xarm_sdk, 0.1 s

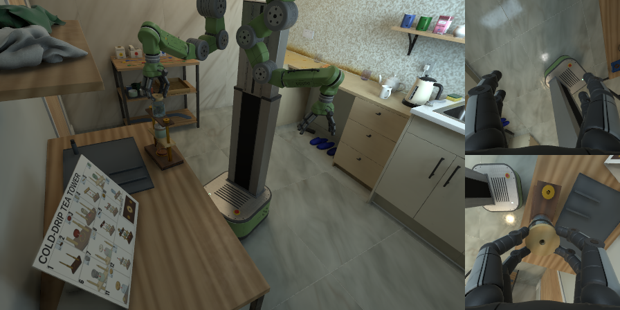R 489 -141 340, 0 0 -100, 100 0 0, 40, tips 19 -28 146, 18 28 146, -18 28 146, -18 -28 146. L 54 464 237, 0 0 -100, 67 -74 0, 126, tips 18 74 147, 18 -74 147, -18 -74 147, -18 74 147. Base. Camera 1124 799 791, -65 -50 -57, -64 77 7
right.set_servo_cartesian([488.8, -141.5, 339.6, 180.0, 0.3, 90.2])
right.set_gripper_position(269)
right.move_thumb(18.7, -27.7, 146.2)
right.move_index(18.4, 28.2, 146.2)
right.move_middle(-18.4, 28.1, 146.2)
right.move_ring(-18.4, -28.2, 146.4)
left.set_servo_cartesian([53.8, 463.9, 237.1, 180.0, 0.1, 42.3])
left.set_gripper_position(850)
left.move_thumb(18.4, 74.0, 146.6)
left.move_index(18.4, -74.1, 146.5)
left.move_middle(-18.4, -74.1, 146.5)
left.move_ring(-18.4, 74.1, 146.5)
base.move(0.0, 0.0, 0.0)

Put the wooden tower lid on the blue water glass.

right.set_servo_cartesian([487.8, -140.7, 337.0, 179.9, 0.3, 90.2])
right.set_gripper_position(168)
right.move_thumb(18.2, -18.3, 144.0)
right.move_index(19.4, 13.3, 142.2)
right.move_middle(-17.4, 13.1, 142.2)
right.move_ring(-17.4, -12.1, 142.4)
